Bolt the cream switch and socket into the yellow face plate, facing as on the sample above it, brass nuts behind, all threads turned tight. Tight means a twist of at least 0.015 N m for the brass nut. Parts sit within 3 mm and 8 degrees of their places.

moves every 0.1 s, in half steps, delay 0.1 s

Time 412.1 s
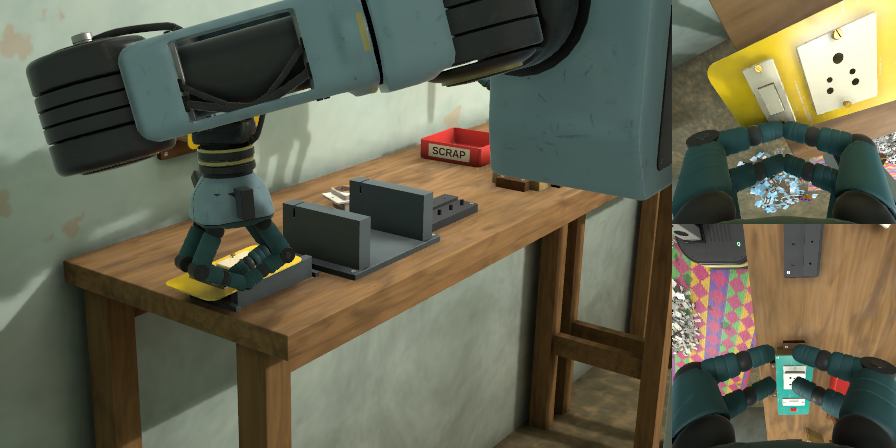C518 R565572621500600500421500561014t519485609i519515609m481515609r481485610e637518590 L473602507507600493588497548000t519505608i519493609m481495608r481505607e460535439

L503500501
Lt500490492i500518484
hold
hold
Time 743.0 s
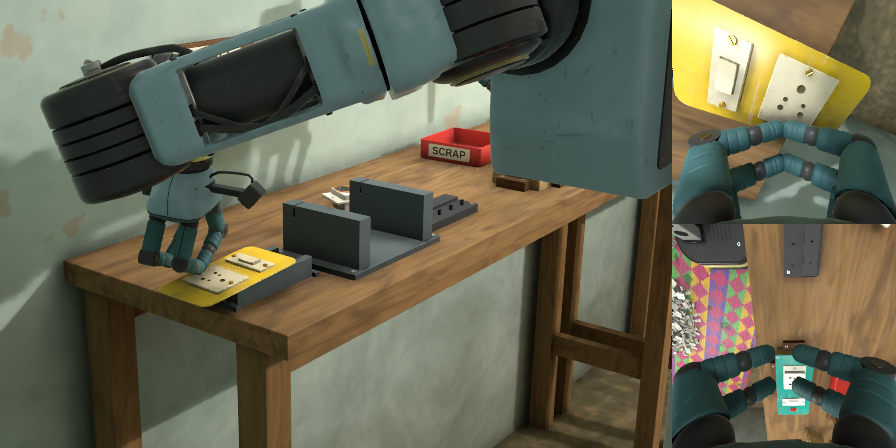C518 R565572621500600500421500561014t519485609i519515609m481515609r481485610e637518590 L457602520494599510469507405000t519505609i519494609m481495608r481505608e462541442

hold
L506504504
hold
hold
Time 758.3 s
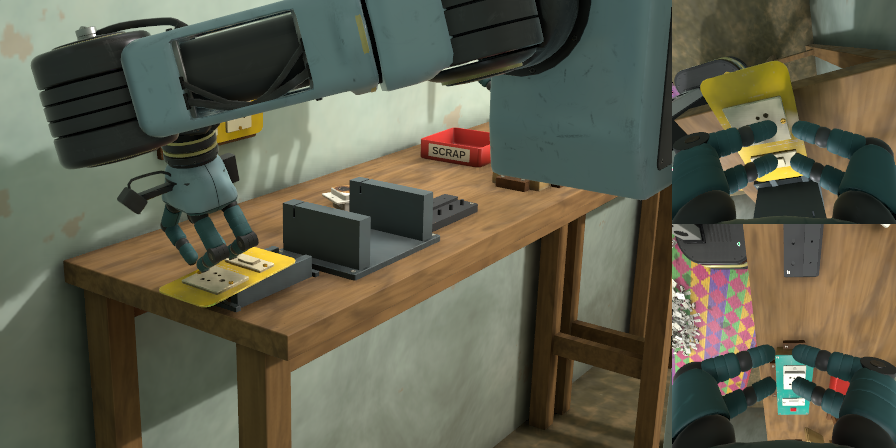C518 R565572621500600500421500561014t519485609i519515609m481515609r481485610e637519590 L465600522511598514425499566012t519514609i519486609m481486609r481514609e460535442

L481502511494354492500
L481502506494354492500e500502476
L481502502494352492500e500500476
L481502497494352492500
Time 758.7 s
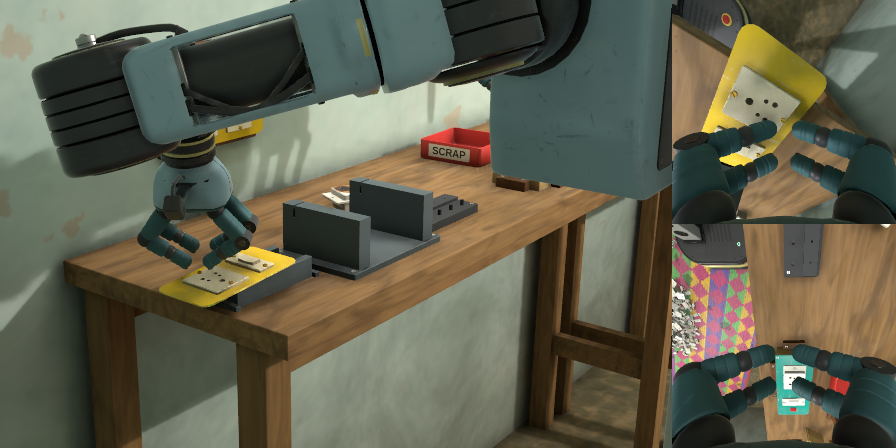C518 R565572621500600500421500561014t519485609i519515609m481515609r481485610e637519590 L460600523502599516402505481012t519514609i519486609m481486609r481514609e460536442

L482502493494354492500
L484504488494354492500
L487504486495360493500
L493508488496386495500
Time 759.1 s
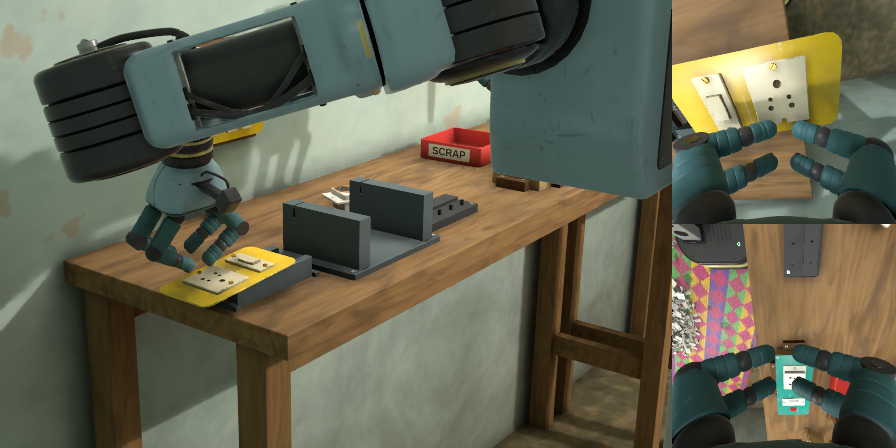C518 R565572621500600500421500561014t519485609i519515609m481515609r481485610e637518590 L457600521496599513438507422012t519514609i519486609m481486609r481514609e461538442

L496512491497422497500
L498512496499456498500
hold
L503504501500492500500
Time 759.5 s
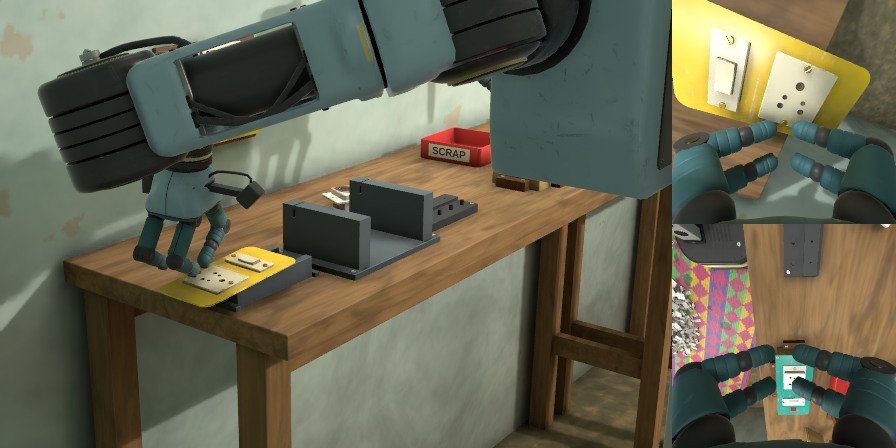C518 R565572621500600500421500561014t519485609i519515609m481515609r481485610e637518590 L456602520493599509469507405012t519514609i519486609m481486609r481514609e461539442

hold
hold
Li500499500
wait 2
Lt500495500i500505500m500505500r500495500
L504502500
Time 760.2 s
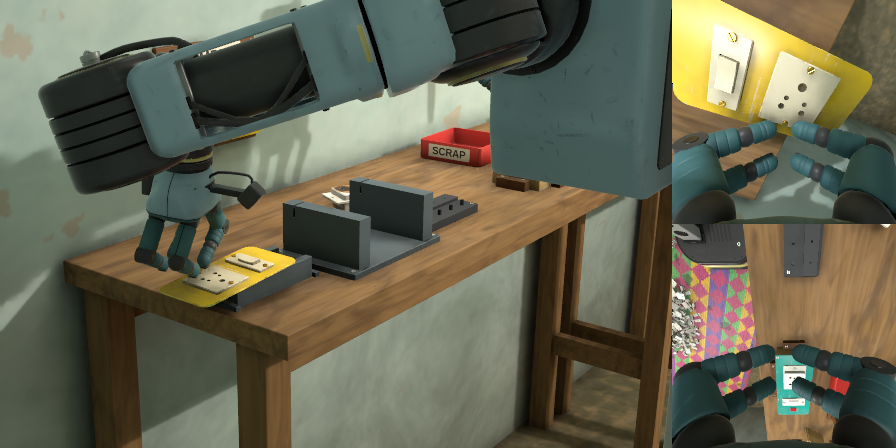C518 R565572621500600500421500561014t519485609i519515609m481515609r481485610e637518590 L456602520493599509470507405009t519512609i519487609m481488609r481512609e461539442

Lt500495500r500495500
Lt500495500i500505500m500505500r500495500
Lt500495500i500505500m500505500r500495500
Lr500495500
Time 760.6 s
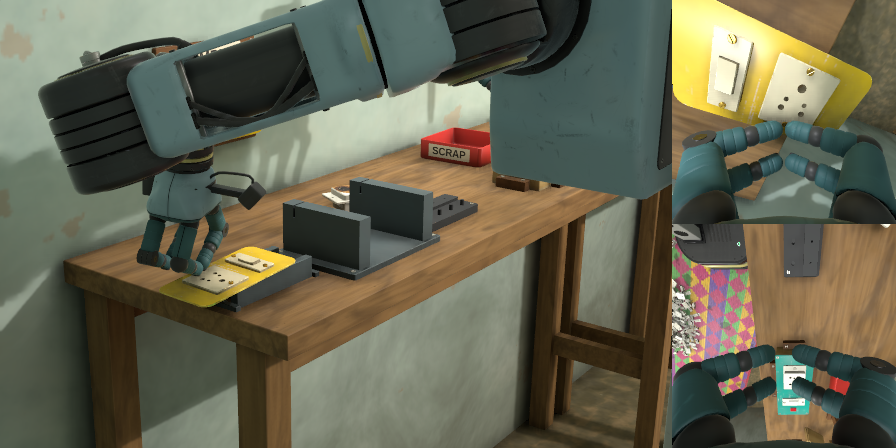C518 R565572621500600500421500561014t519485609i519515609m481515609r481485610e637518590 L457602520493599509470507405000t519507609i519492609m481493609r481507609e461539442

Lt500498499i500504498m500504498r500496498
Lt500494495i500510492m500509492r500490492
Lt500490491i500515486m500515486r500485485
Lt500490490i500516485m500515485r500484484
Lt500489490m500516486
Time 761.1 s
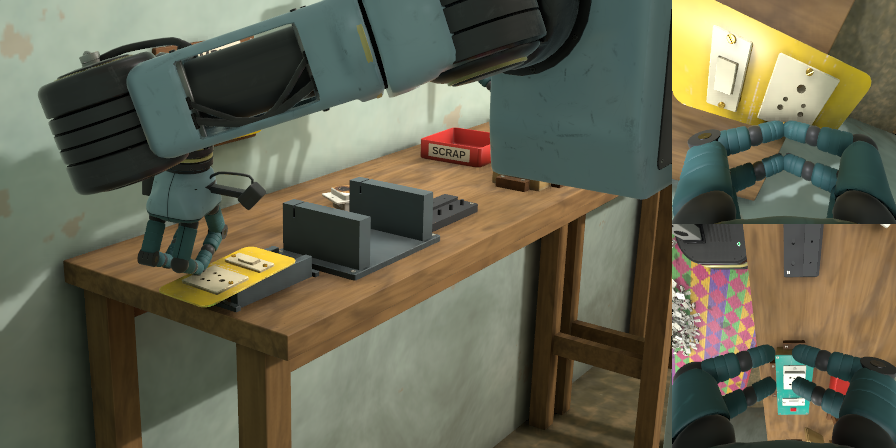C518 R565572621500600500421500561014t519485609i519515609m481515609r481485610e637518590 L457602520493599509470507405000t519506609i519494609m481495607r481505608e461539442

Lr500485486
Lm500515487
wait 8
L503500503
L506502504
hold
L507502506
hold
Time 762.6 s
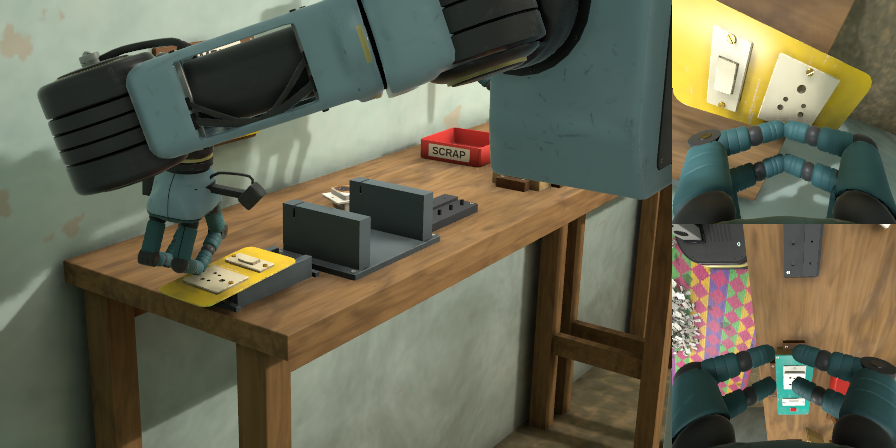C518 R565572621500600500421500561014t519485609i519515609m481515609r481485610e637518590 L457602520493599509470507405000t519506609i519494609m481495607r481505608e461539442

hold
L508502509501526502500
L511502515502554504500
L514502516503574503500
L514502518504584505500e495486478
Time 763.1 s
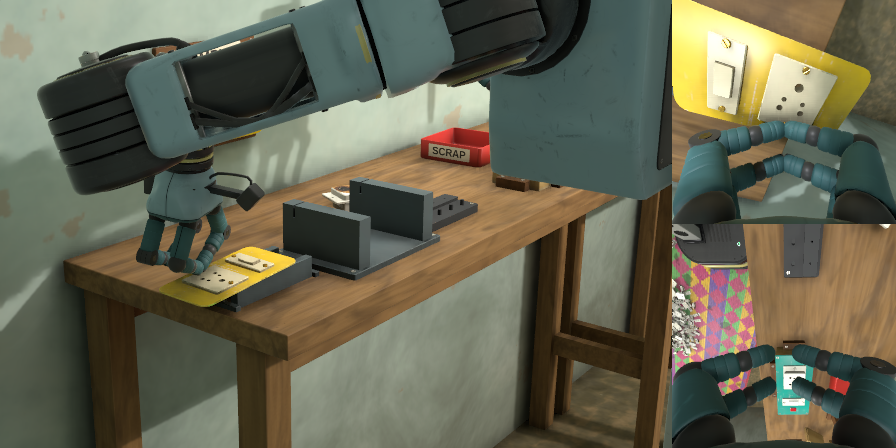C518 R565572621500600500421500561014t519485609i519515609m481515609r481485610e637518590 L457602521494599511454507411000t519507609i519494609m481495607r481505608e461539442

L516502517504586505500
L515500515502584505500
L514502511502562504500
hold
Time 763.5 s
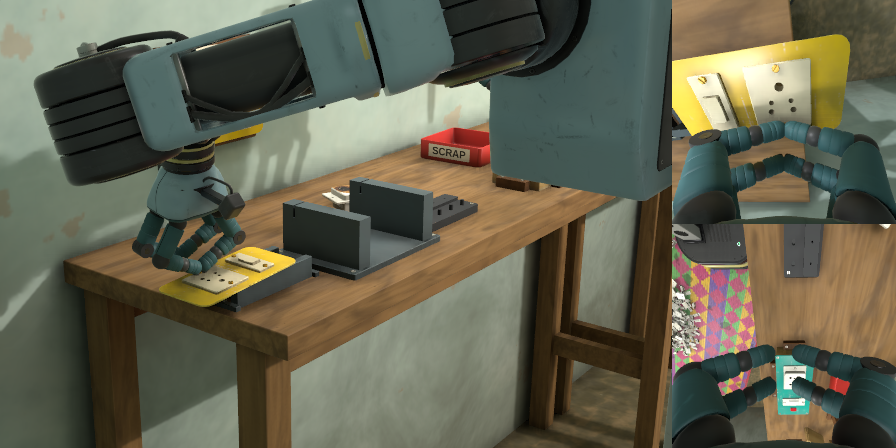C518 R565572621500600500421500561014t519485609i519515609m481515609r481485610e637519590 L459602523498599515417507444000t519507608i519494609m481495607r481505608e460537442

hold
hold
hold
hold
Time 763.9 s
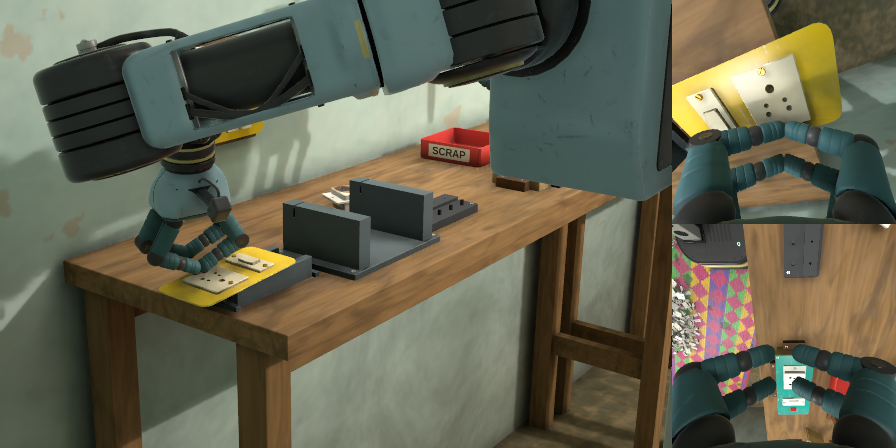C518 R565572621500600500421500561014t519485609i519515609m481515609r481485610e637519590 L459602523499599515414506450000t519507608i519495609m481495607r481505608e460537442

L512502508503544503500
L519500509504588505500
L525500507506626508500
L528500503506644508500
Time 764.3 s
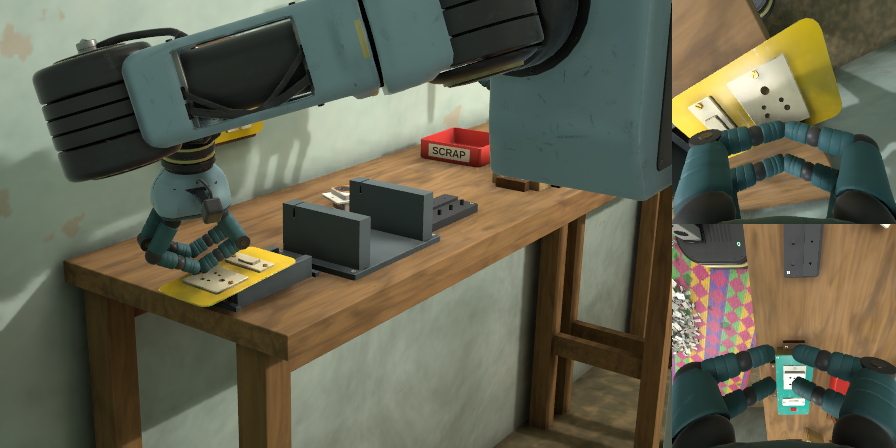C518 R565572621500600500421500561014t519485609i519515609m481515609r481485610e637519590 L460602523502599516403506475000t519507609i519494609m481495607r481505608e460537442

L530502498507654510500
L527502492508656508500
L525502487508658508500
L521502484508656508500
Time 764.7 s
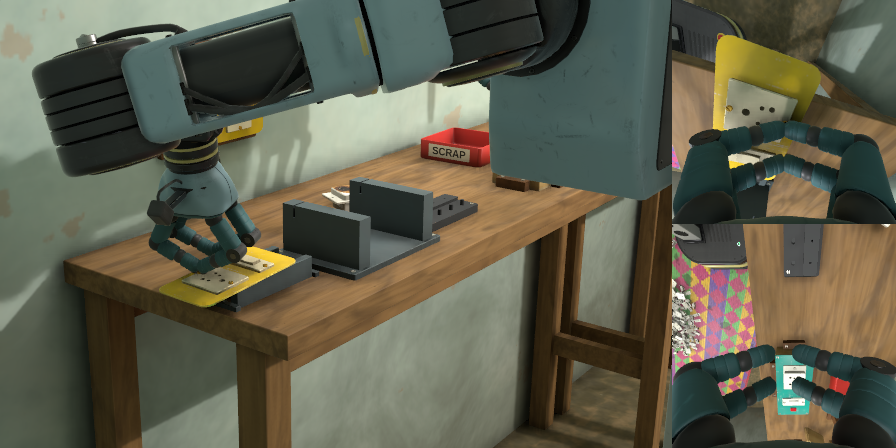C518 R565572621500600500421500561014t519485609i519515609m481515609r481485610e637519590 L465601522511598514423500564000t519506608i519494609m481495607r481505608e460536442

L517502484506652508500e497486488
L514502483506646508500
L510504483506634508500
L506504484505624507500
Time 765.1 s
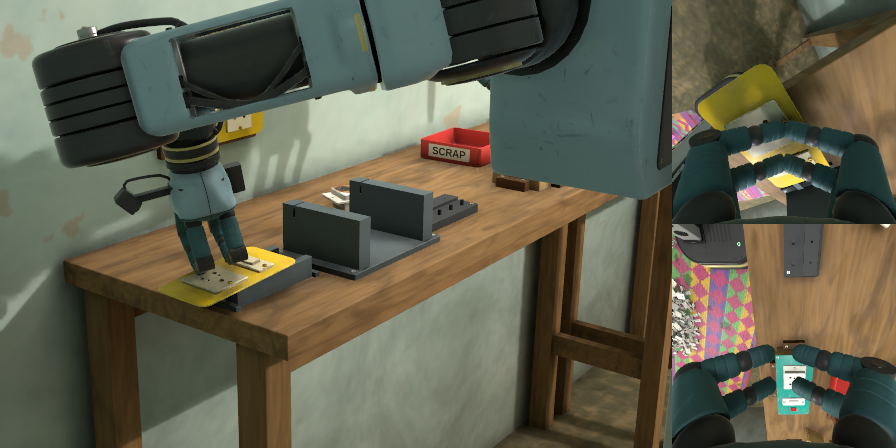C518 R565572621500600500421500561014t519485609i519515609m481515609r481485610e637518590 L467602519515599506494494600000t519506608i519494609m481495607r481505608e460534443

L503504488505616507500t500489491i500516484
L501504488504608505500
L498504490502602505500
L494504492502598505500
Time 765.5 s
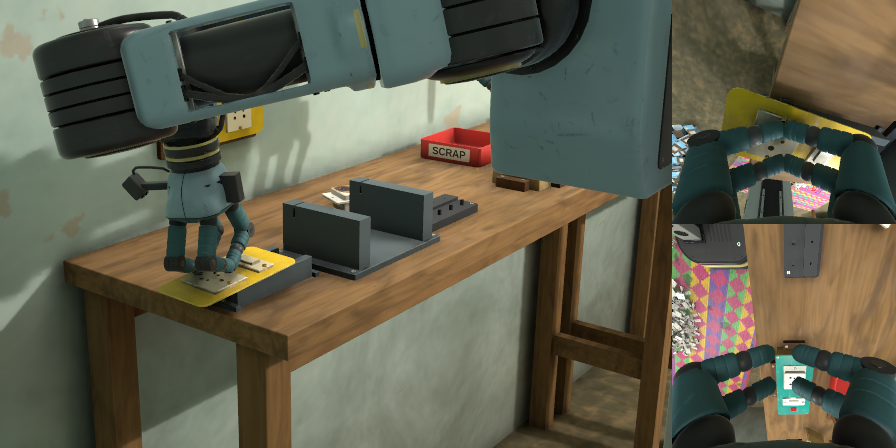C518 R565572621500600500421500561014t519485609i519515609m481515609r481485610e637518590 L466602516514599500552493585000t519505608i519493609m481495607r481505608e460533444

L493504494502594505500
L496504495502586505500
L499502498502562504500
hold
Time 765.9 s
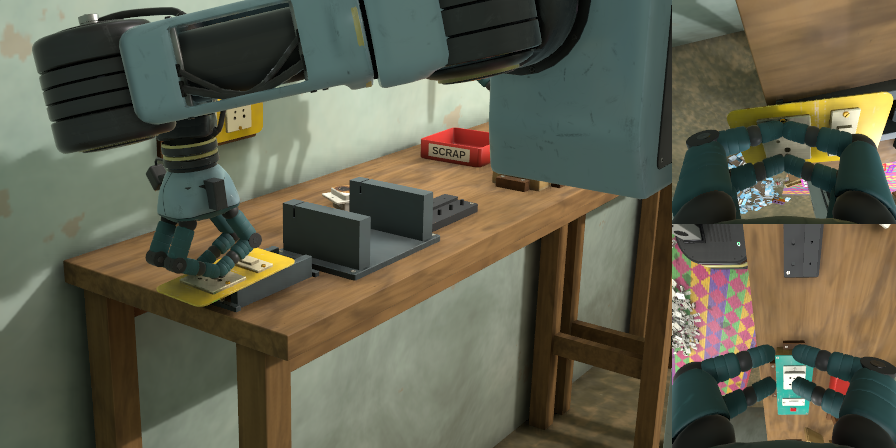C518 R565572621500600500421500561014t519485609i519515609m481515609r481485610e637518590 L464602514510599496585494553000t519505608i519493609m481495607r481505608e459532445

L506502504500516500500t500491493i500518483
hold
hold
hold
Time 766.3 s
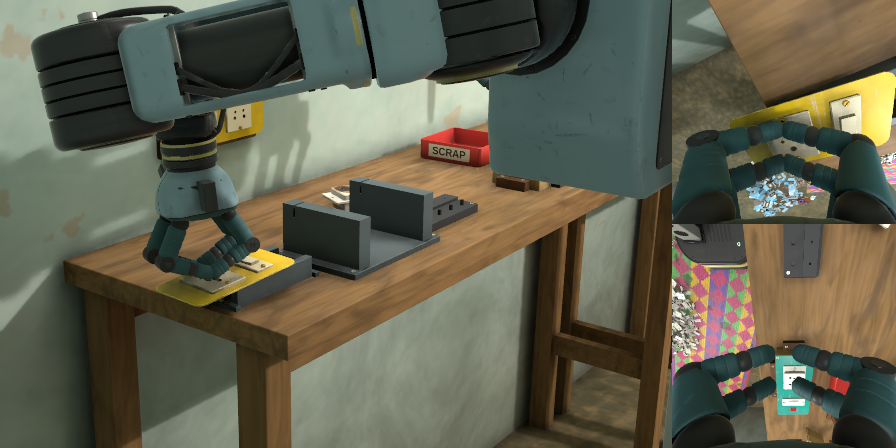C518 R565572621500600500421500561014t519485609i519515609m481515609r481485610e637518590 L464602514509599496588494548000t519505608i519493609m481495607r481505608e459532445

L505502502
L504500500
hold
hold
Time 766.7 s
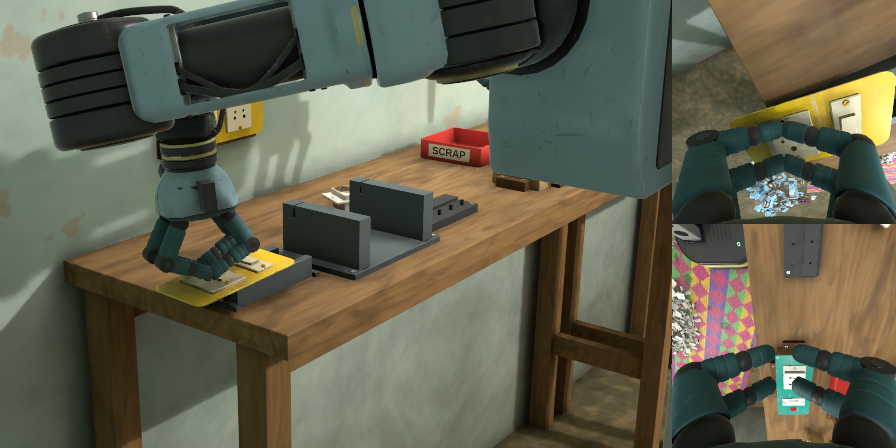C518 R565572621500600500421500561014t519485609i519515609m481515609r481485610e637518590 L464602514510599496588494548000t519505608i519493609m481495607r481505608e459532445

Li500518482
hold
hold
L503500501500500500500
hold
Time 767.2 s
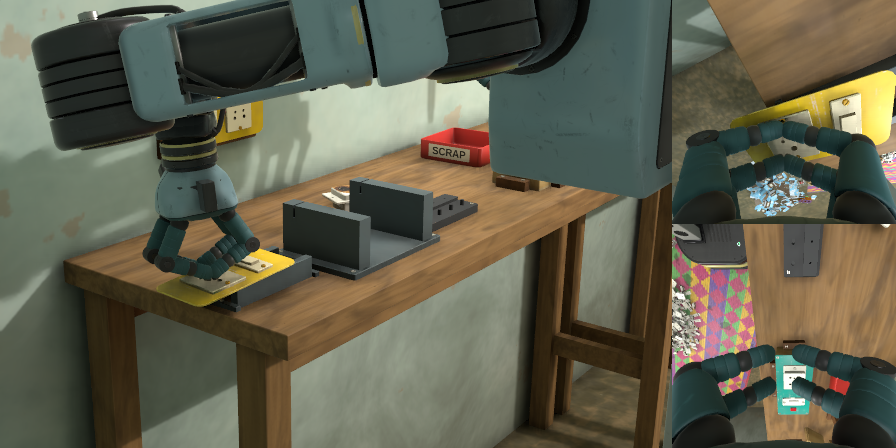C518 R565572621500600500421500561014t519485609i519515609m481515609r481485610e637518590 L464602514510599496588493547000t519505608i519493609m481495607r481505608e459532444

hold
hold
hold
hold
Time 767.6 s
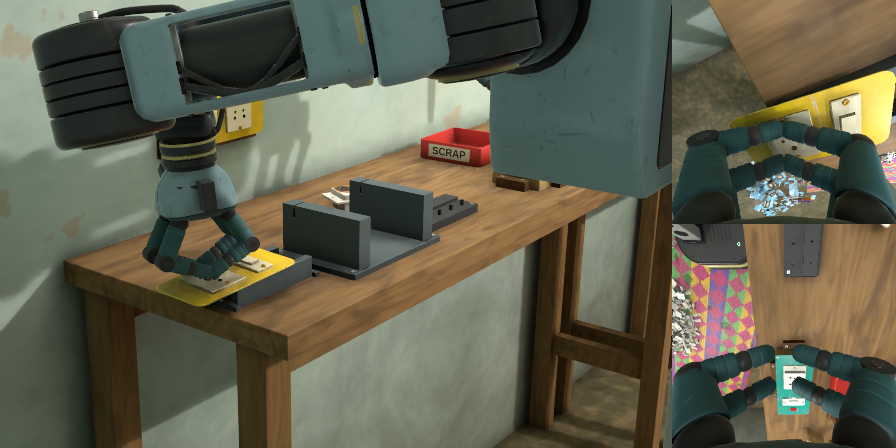C518 R565572621500600500421500561014t519485609i519515609m481515609r481485610e637518590 L464602514510599496588493548000t519505608i519493609m481495607r481505608e459532444

Li500518481
Lm500513487r500486486
Lt500494495i500513487m500509491r500491491
Lt500499499i500504497m500501498r500499498
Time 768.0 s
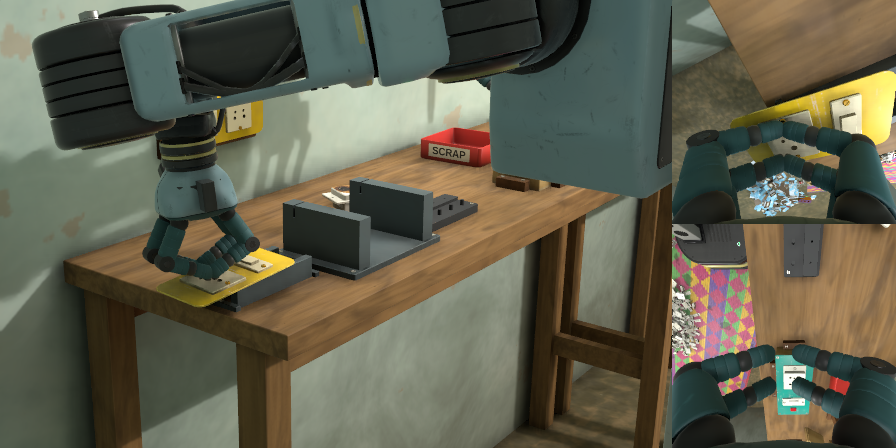C518 R565572621500600500421500561014t519485609i519515609m481515609r481485610e637518590 L464602514510599496588493548000t519505608i519493609m481495607r481505608e459532444

L505500502500498500500t500502500i500498500m500495500r500505500
L505496502500484500500t500505500i500495500m500493500r500507500
L508490503497474499500t500509500i500492500m500489501r500511501
L505492502497476499500
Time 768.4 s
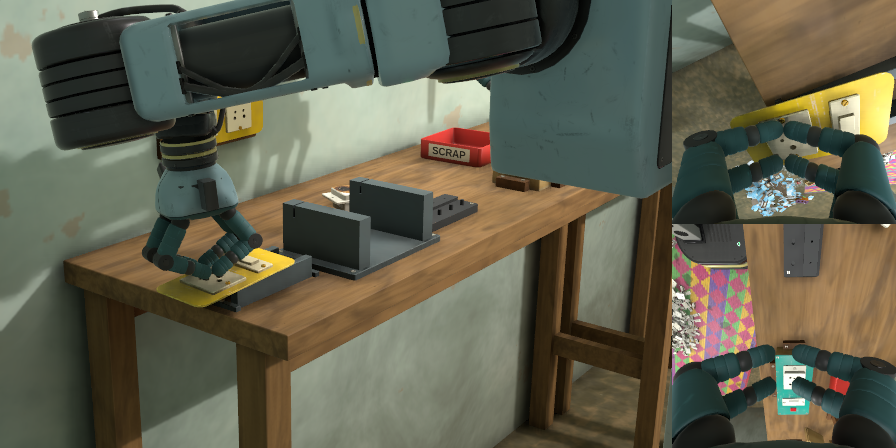C518 R565572621500600500421500561014t519485609i519515609m481515609r481485610e637518590 L464601514510599496584493553004t519510608i519489609m481489607r481511608e459532444

L505494502m500495501r500505501
hold
hold
L503502501500498500500r500499500
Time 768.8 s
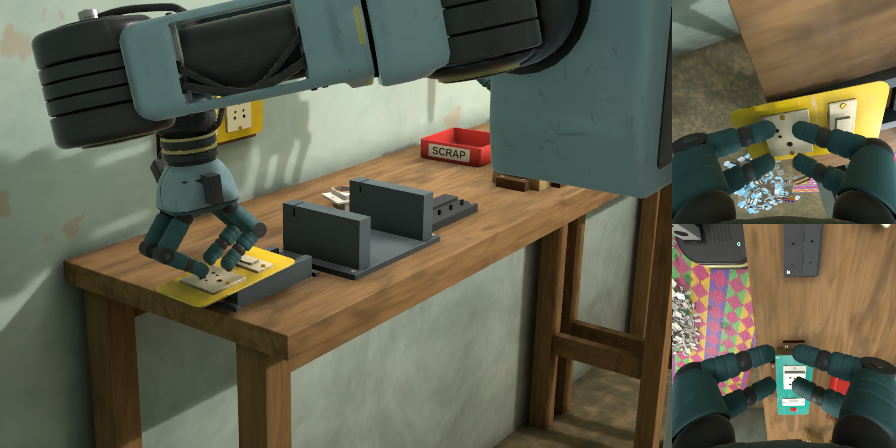C518 R565572621500600500421500561014t519485609i519515609m481515609r481485610e637518590 L465600514511599496581493558013t519515609i519485609m481484608r481516609e459532444

Li500501500m500501501
L503502501
L503502503500490500500
L505500511499450498500m500501500r500499500
L507500516498408495500m500501500
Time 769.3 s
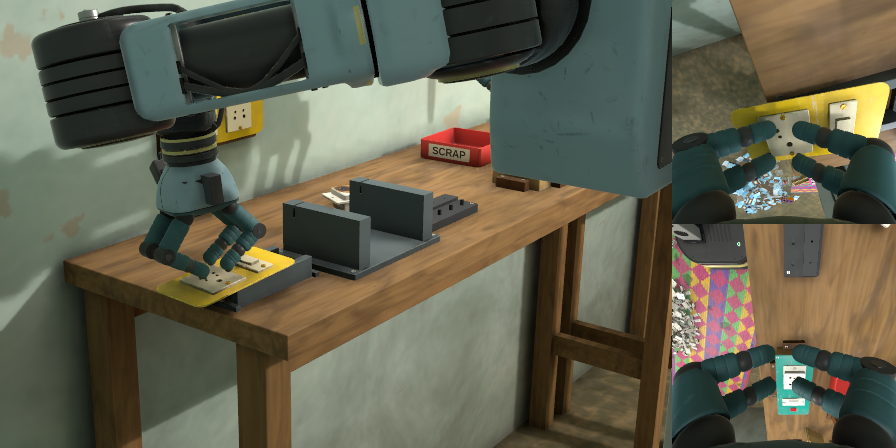C518 R565572621500600500421500561014t519485609i519515609m481515609r481485610e637518590 L465600515511599497576493565013t519515609i519486609m481485609r481515609e459532444

L507500521495376493500
L508500523494362492500
L506500524494356492500
L504500524494356492500
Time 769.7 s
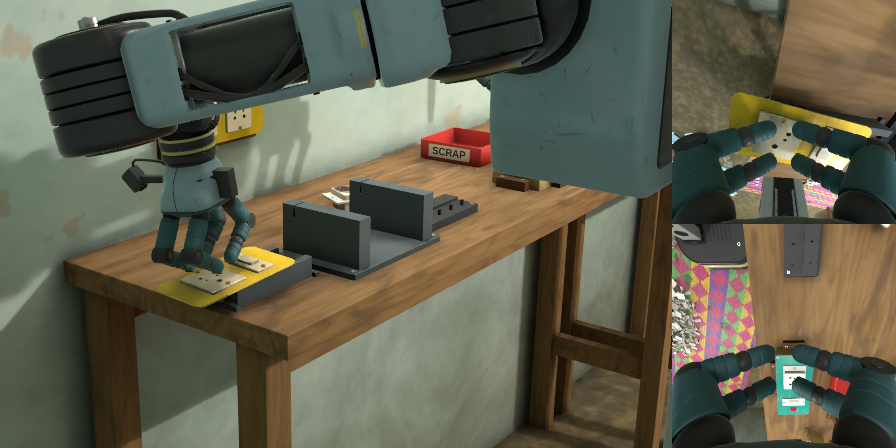C518 R565572621500600500421500561014t519485609i519515609m481515609r481485610e637518590 L465600518515599503524493597013t519515609i519486609m481485609r481515609e460534443

L500500524494354492500
L495500524494354492500e501504471
L491500519494354492500e500500474
L488500516494354492500
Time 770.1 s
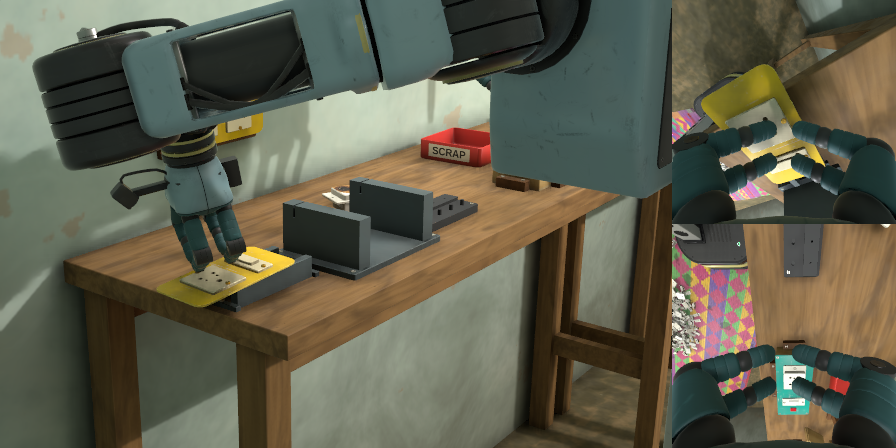C518 R565572621500600500421500561014t519485609i519515609m481515609r481485610e637518590 L465600522513598512446497584013t519515609i519486609m481485609r481515609e460535442

L484500514494354492500
L481502511494354492500
L481502506496354491500
L481502502496354491500
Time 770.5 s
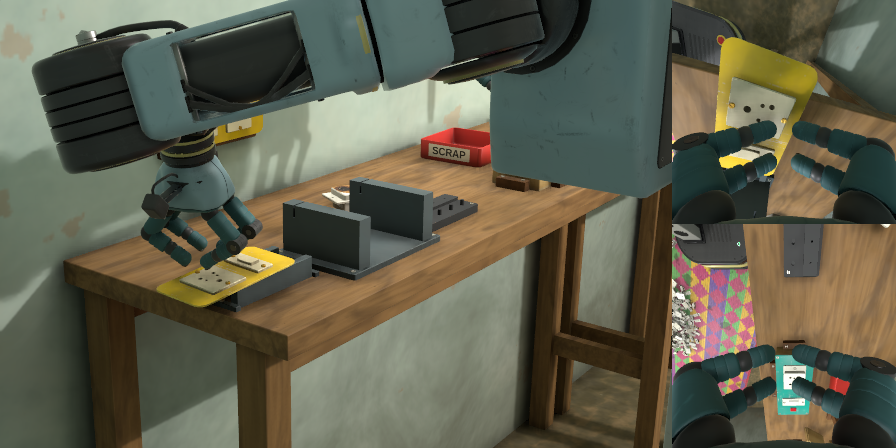C518 R565572621500600500421500561014t519485609i519515609m481515609r481485610e637518590 L461600524505598517400503509013t519515609i519486609m481485609r481515609e460536442

L481502495494354492500
L481502491494354492500e501504482
L484504488494354492500e501504482
L487506486494360492500e501504482
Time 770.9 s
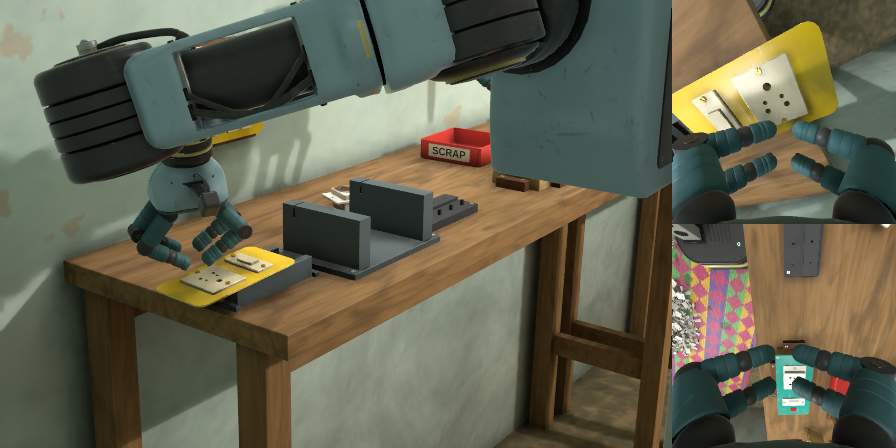C518 R565572621500600500421500561014t519485609i519515609m481515609r481485610e637518590 L458600523498599515419507442013t519515609i519486609m481485609r481515609e461537442

L493510488495390493500
L499512492496424495500
L501510497
L502506499500482500500
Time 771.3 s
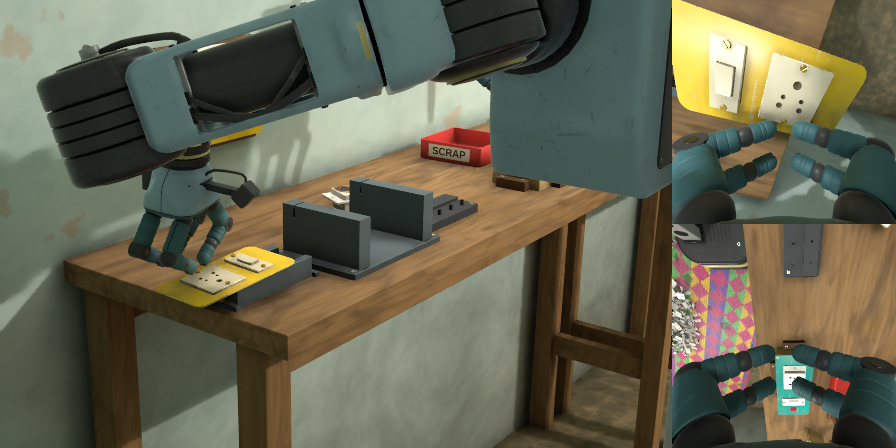C518 R565572621500600500421500561014t519485609i519515609m481515609r481485610e637518590 L456601521494599509465507407013t519515609i519486609m481485609r481515609e461539443

hold
hold
hold
Li500501500m500501500r500499500
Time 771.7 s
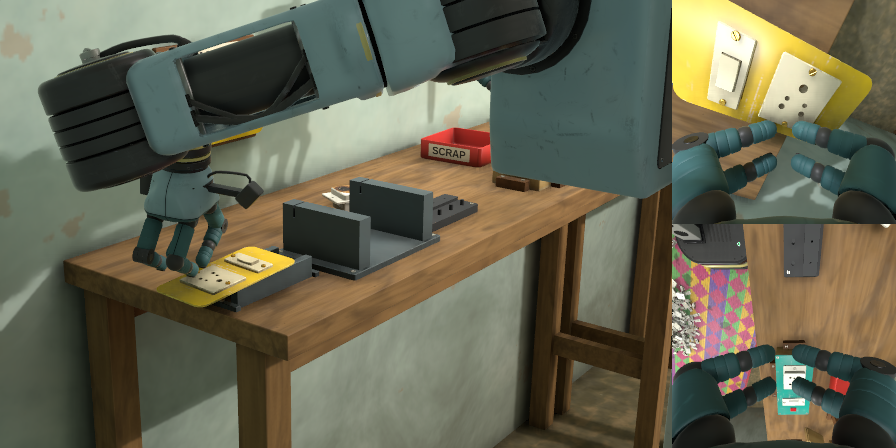C518 R565572621500600500421500561014t519485609i519515609m481515609r481485610e637518590 L456602520493599509469507405012t519515609i519486609m481486609r481514609e461539442

Lt500496500i500505500m500505500r500495500
hold
Lt500496500i500505500m500505500
Lt500496500i500505500m500505500r500495500
Lt500496500i500505500m500505500r500495500
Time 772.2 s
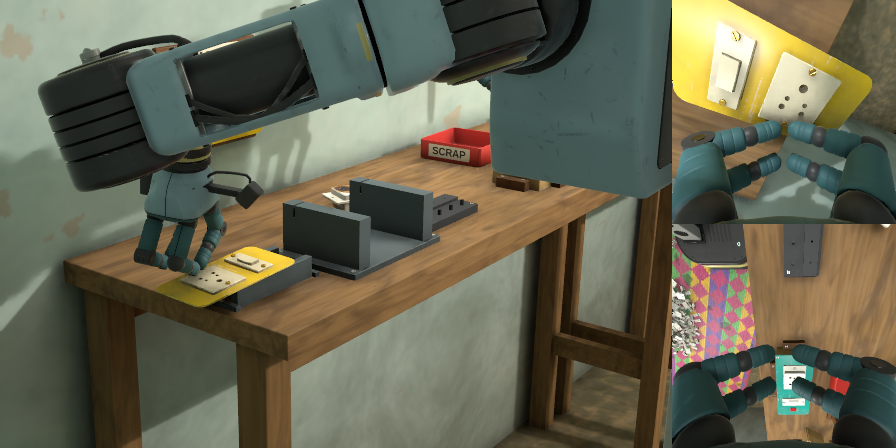C518 R565572621500600500421500561014t519485609i519515609m481515609r481485610e637518590 L456602520493599509469507405003t519510609i519491609m481491609r481510609e461539442

L503502501t500496500i500505500m500505500
Lt500496500i500503500r500496500
Lt500498498i500504497m500504497r500496497
Lt500498499i500503498m500503498r500497498
Lr500497498
Lt500494496i500509493m500509493r500491493
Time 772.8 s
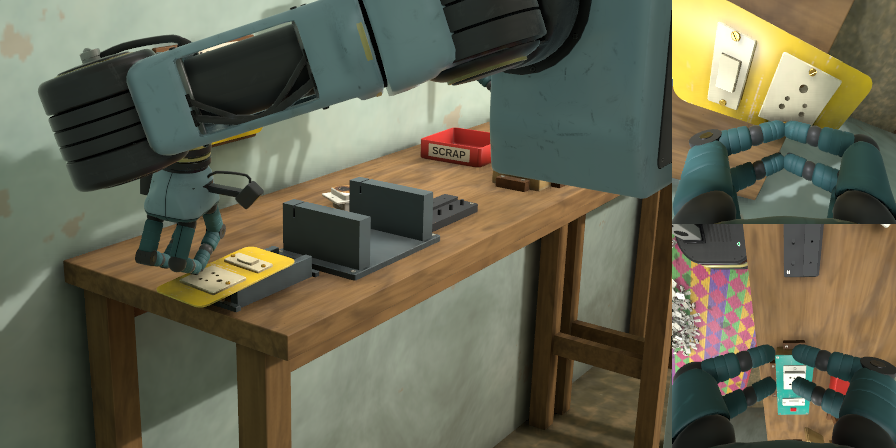C518 R565572621500600500421500561014t519485609i519515609m481515609r481485610e637518590 L456602520493599509469507405000t519507609i519494609m481494609r481506609e461539442

Lt500490492i500515487m500515487r500485487
Lt500489490i500517484m500517483r500483484
L505502502m500517484r500484485
hold
L506502504m500516485
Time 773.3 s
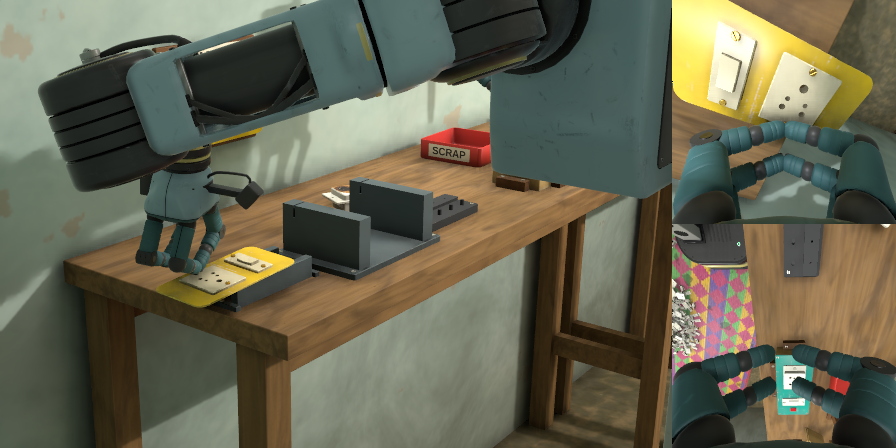C518 R565572621500600500421500561014t519485609i519515609m481515609r481485610e637518590 L456602520493599509469507405000t519507609i519495609m481495609r481505608e461539442

hold
hold
L508502509501526502500
L511502515502554504500
L514502518502574504500
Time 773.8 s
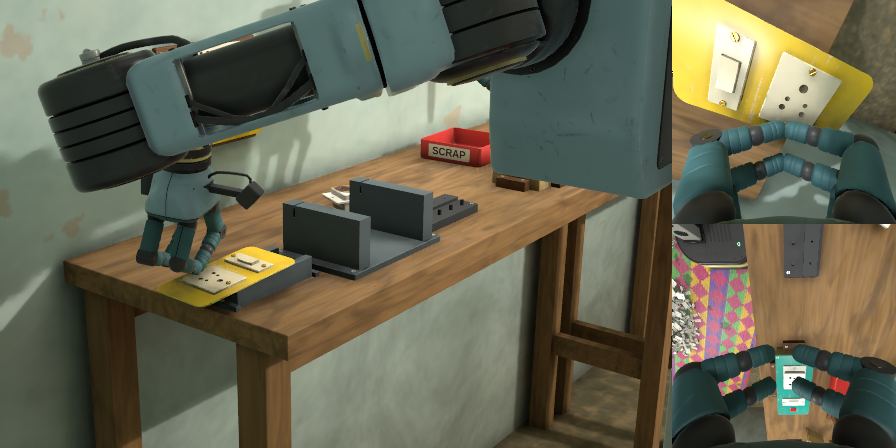C518 R565572621500600500421500561014t519485609i519515609m481515609r481485610e637518590 L457602521494599510459507409000t519507608i519495609m481495609r481505608e461539443

L514502518504584505500
L516502517504586505500
L517502514504584505500
L515502513504562505500
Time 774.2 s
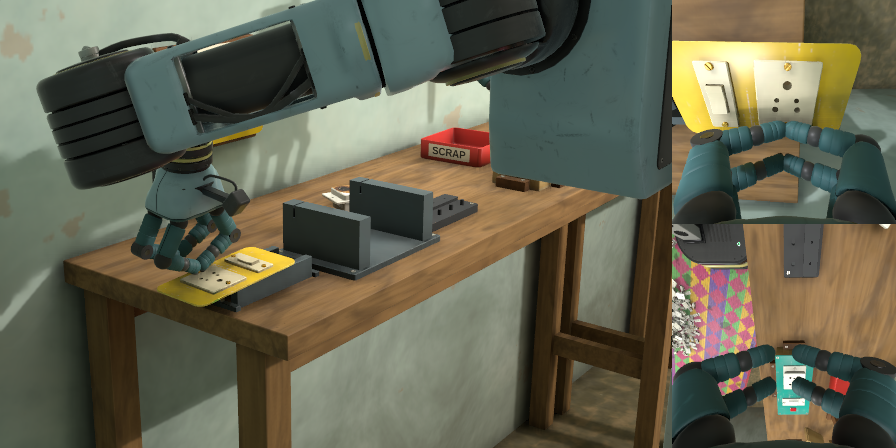C518 R565572621500600500421500561014t519485609i519515609m481515609r481485610e637518590 L458602523497599514426507433000t519507608i519495609m481495609r481505608e461538443

hold
hold
hold
hold
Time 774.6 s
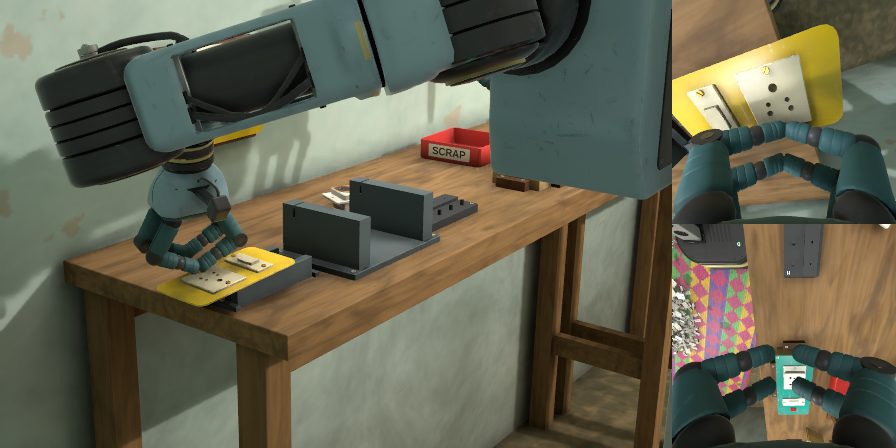C518 R565572621500600500421500561014t519485609i519515609m481515609r481485610e637518590 L459602523499599516414507450000t519507608i519495609m481495609r481505608e461538442

L507502506500500500500
L507502506500506500500
L514502507502544504500
L519502509504588505500
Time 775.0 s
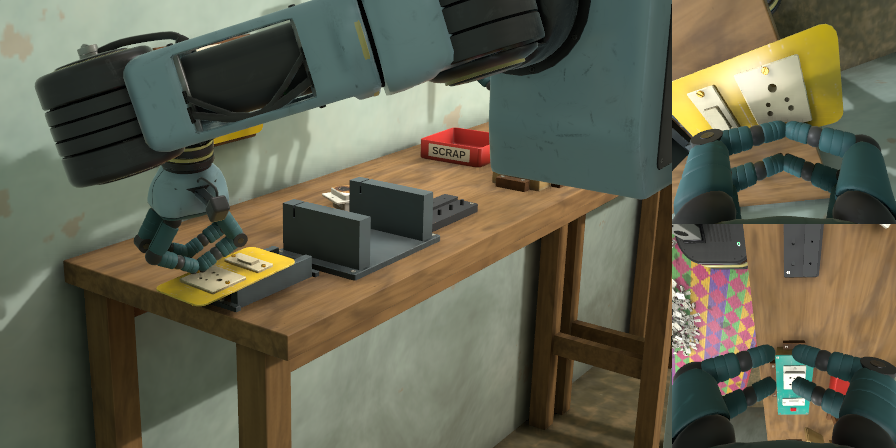C518 R565572621500600500421500561014t519485609i519515609m481515609r481485610e637518590 L459602523499599516412507452000t519507608i519495609m481495609r481505608e461538442

L527502506506624508500
L529502502506644508500e496486480
L530502498507652510500
L530502493508656508500
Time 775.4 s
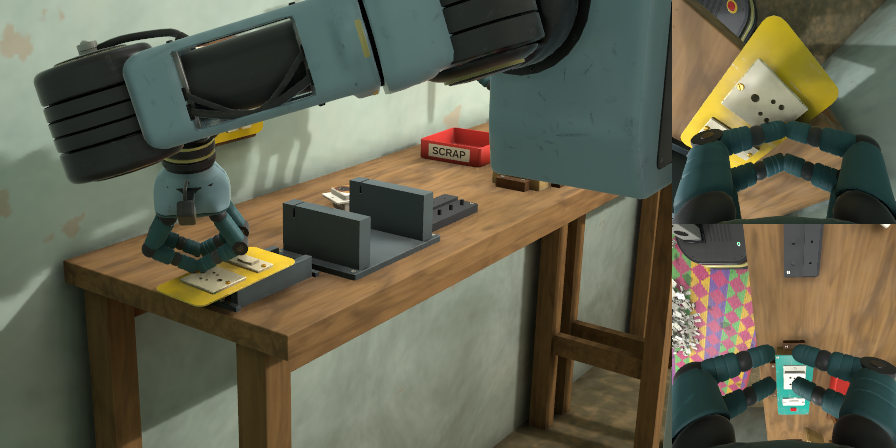C518 R565572621500600500421500561014t519485609i519515609m481515609r481485610e637518590 L463602524507598516404503526000t519507608i519496609m481495609r481505608e460536442

L526502489508656508500
L521502484508656508500
L519502483508652508500t500490492
L514502483508646508500
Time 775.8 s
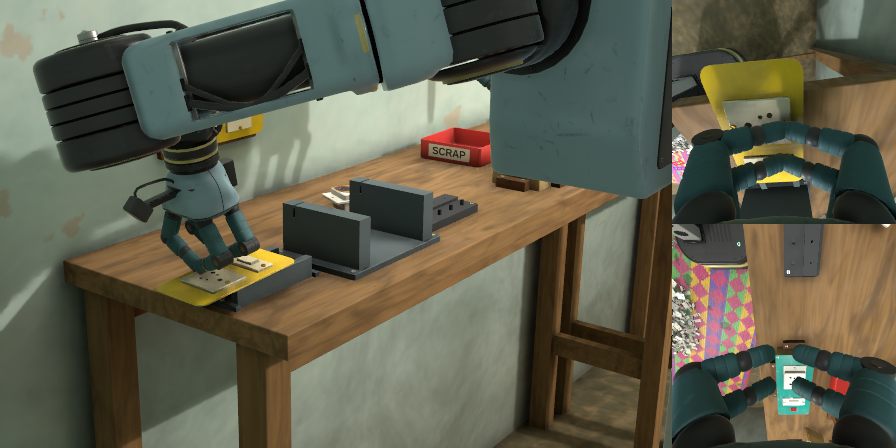C518 R565572621500600500421500561014t519485609i519515609m481515609r481485610e637518590 L466602521515598510456497590000t519506607i519496608m481495609r481505608e460535443

L509502485506636508500
L507502486505626507500
L503502488505616507500
L500504489505608507500
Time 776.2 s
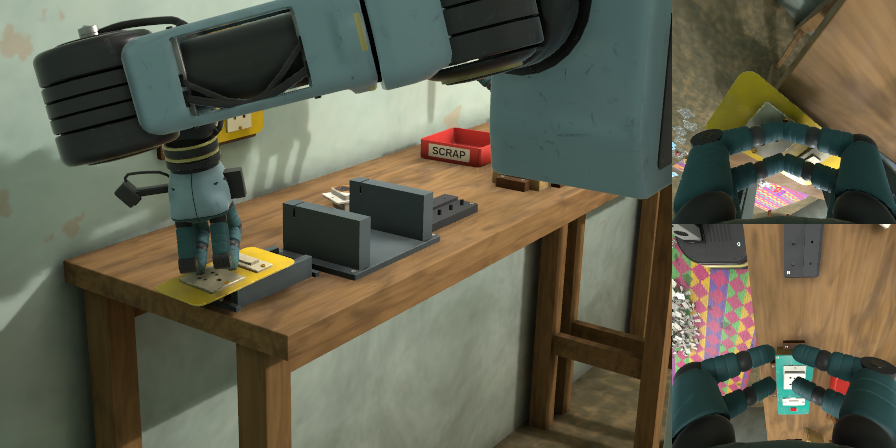C518 R565572621500600500421500561014t519485609i519515609m481515609r481485610e637518590 L467602517515599503526493596000t519505606i519495608m481495609r481505608e460534444

L497504493505602507500
L495502493504598505500
L494502496502594505500e496486486
L489502496502584505500t500491493
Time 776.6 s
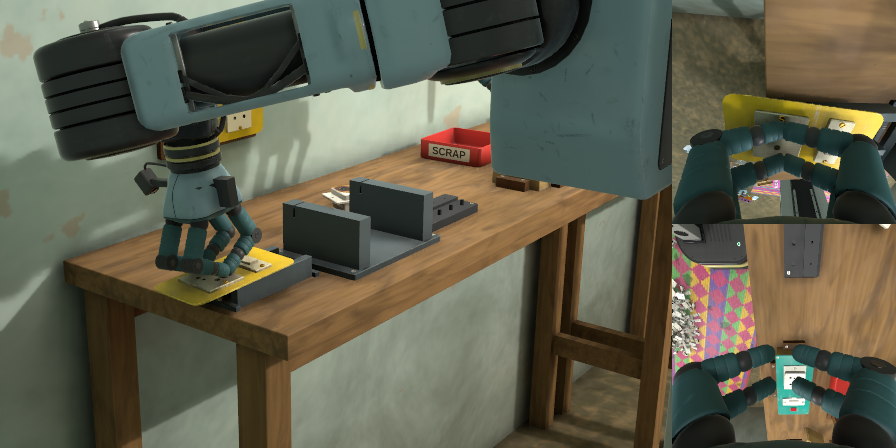C518 R565572621500600500421500561014t519485609i519515609m481515609r481485610e637518590 L466602515512599498572493569000t519505606i519495608m481495609r481505608e460533445

L493502499502560504500
hold
L498502505500516500500
hold
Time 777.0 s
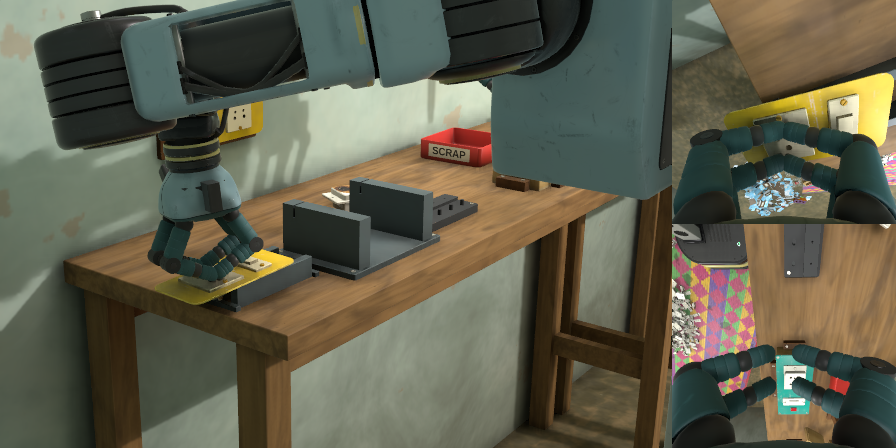C518 R565572621500600500421500561014t519485609i519515609m481515609r481485610e637518590 L465602514510599496587493548000t519505607i519495608m481495609r481505608e459532445

hold
Lt500494495i500512489m500512488r500488489
Lt500497498i500508494m500508493r500493494
L498500505t500501500i500503497m500503497r500498497
L496500502t500503501i500499499m500499499r500501499
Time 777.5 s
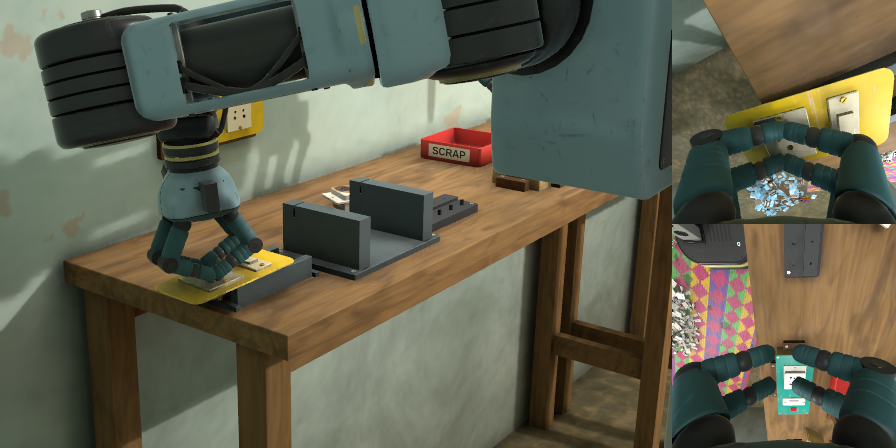C518 R565572621500600500421500561014t519485609i519515609m481515609r481485610e637518590 L465602514510599496588493547000t519506607i519495608m481495609r481505608e459532445

Lr500501499
L496500502
Lt500498499i500503498m500504497r500497498
Lt500493495i500510492m500511491r500490492
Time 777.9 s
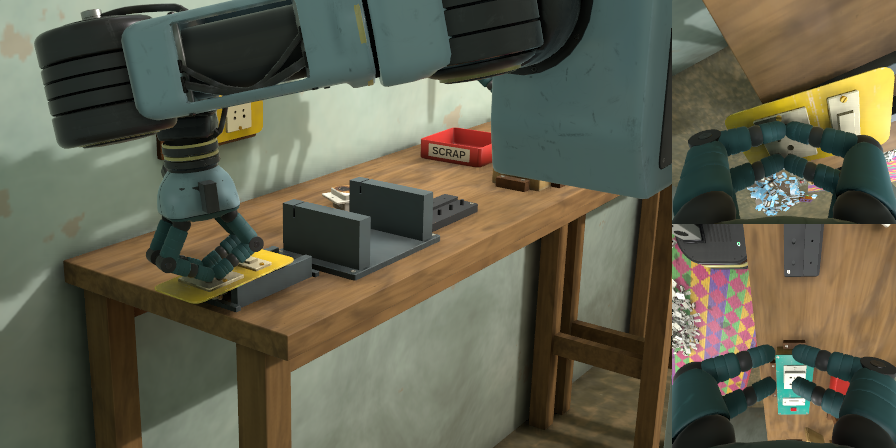C518 R565572621500600500421500561014t519485609i519515609m481515609r481485610e637518590 L464602514510599496588493547000t519508608i519494608m481494608r481507608e459532445

Lt500489491i500515486m500516485r500484486
Lt500490492i500515486
Lm500515487r500485487
Lt500491494
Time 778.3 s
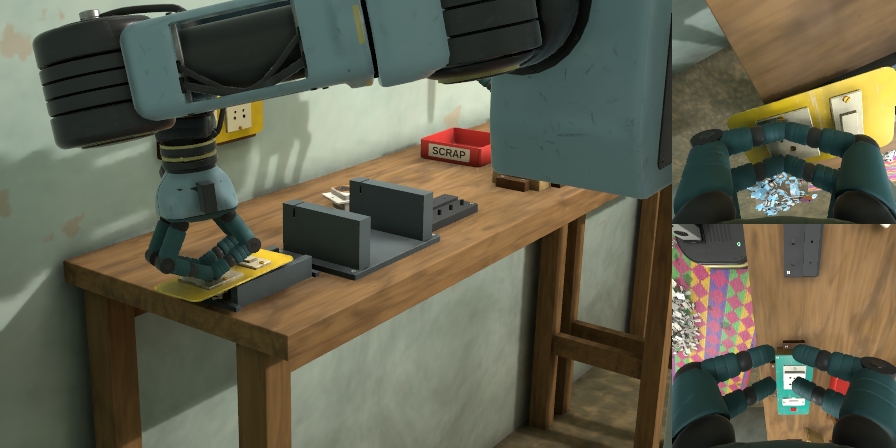C518 R565572621500600500421500561014t519485609i519515609m481515609r481485610e637518590 L464602514510599496588493547000t519506606i519496607m481495607r481505607e459532445

L503500501
Li500514487m500514487
Lt500492494i500513487r500487488
Lt500493493m500513487
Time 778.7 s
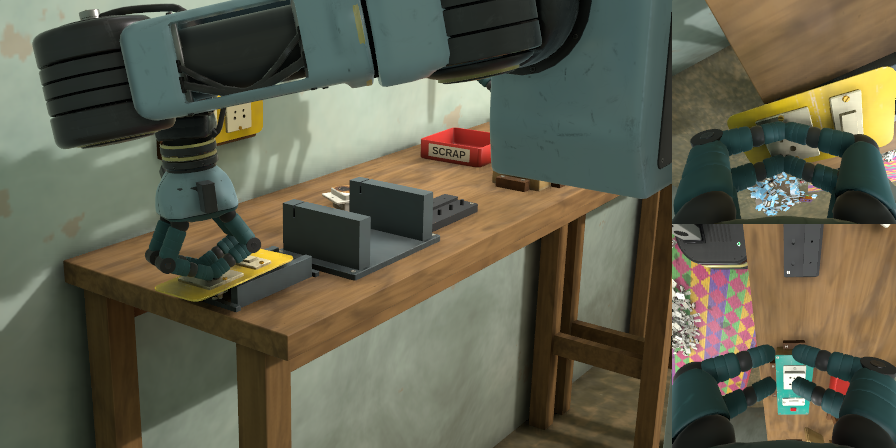C518 R565572621500600500421500561014t519485609i519515609m481515609r481485610e637518590 L464602514510599496588493547000t519506607i519496607m481496607r481505607e459532444

Lt500494493i500512487m500512487r500488488
Lt500497495i500507490m500508490r500492491
L500500504t500505500i500496498m500497498r500503498
L502496505500488500500t500512503i500486503m500487502r500513502
